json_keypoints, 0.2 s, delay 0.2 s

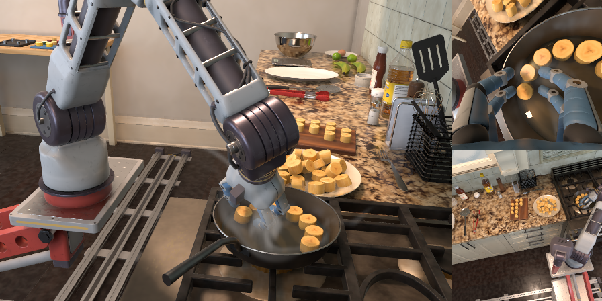R 725 -202 1003, -3 61 -80, 79 -48 -39, 38, tips 18 -27 147, 18 27 146, -18 27 146, -18 -27 146. Base. Camera 742 -868 1398, -10 91 -40, 99 12 3
{"arm": {"points": [728.8, -274.8, 1098.2, 702.5, -188.2, 1014.2, 748.3, -215.9, 991.4], "thumb": [18.4, -27.1, 146.7], "index": [18.4, 27.1, 146.5], "middle": [-18.4, 27.4, 146.4], "ring": [-18.4, -27.1, 146.2]}, "base": [0.0, 0.0, 0.000]}

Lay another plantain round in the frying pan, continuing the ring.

{"arm": {"points": [728.8, -274.8, 1111.3, 702.5, -188.2, 1027.2, 748.3, -215.9, 1004.5], "thumb": [18.4, -26.5, 146.7], "index": [18.4, 26.6, 146.4], "middle": [-18.4, 27.3, 146.7], "ring": [-18.4, -27.4, 146.2]}}
